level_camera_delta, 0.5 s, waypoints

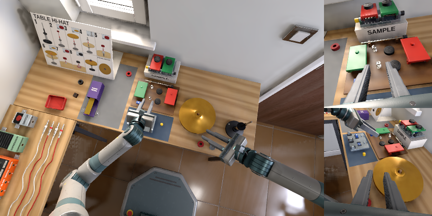R 219 897 128, -61 60 51, 64 0 77, 26. L -68 991 318, 19 61 77, 97 0 -24, 37. Base. Camera 1051, 1 96 28, 100 -1 0

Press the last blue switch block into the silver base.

R500500500501500501500 L469488507500501500500 B500500500
